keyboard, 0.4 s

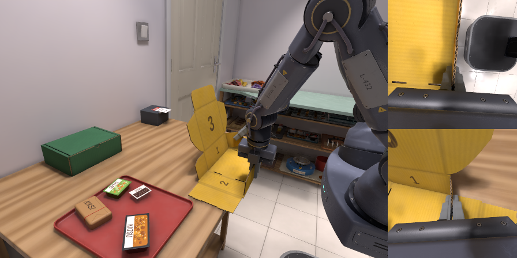R 201 388 864, -66 75 3, 17 11 98, 2. L 225 422 642, 9 98 15, 88 -1 -48, 3. Base. Camera 1226, 2 38 92, 100 -4 0

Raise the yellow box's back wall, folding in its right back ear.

R> d10 f10 s5 i7 j12 x2 L> x3
